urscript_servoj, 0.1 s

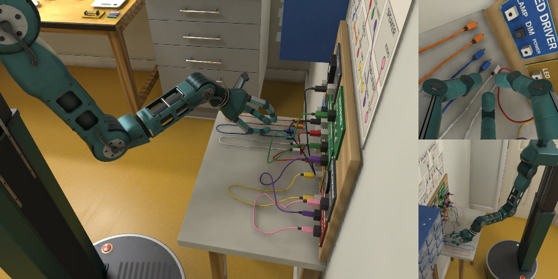R joints -36 10 93 3 -55 87, 553 238 56, 83 -15 -53, 11 -90 42, 21, tips 0 -19 152, 16 9 152, -16 10 153. Torso joints 703. Camera 447 -539 746, -6 72 -69, 100 3 -6
servoj([-0.6249, 0.1694, 1.6151, 0.0564, -0.9621, 1.5168])
rq_move(218)
set_thumb([0.000, -0.019, 0.152])
set_index([0.016, 0.009, 0.152])
set_middle([-0.016, 0.010, 0.153])
set_torso([0.703])

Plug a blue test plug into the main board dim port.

servoj([-0.5930, 0.1971, 1.5264, 0.0965, -0.9051, 1.4616])
set_index([0.016, 0.010, 0.152])
set_middle([-0.017, 0.010, 0.153])
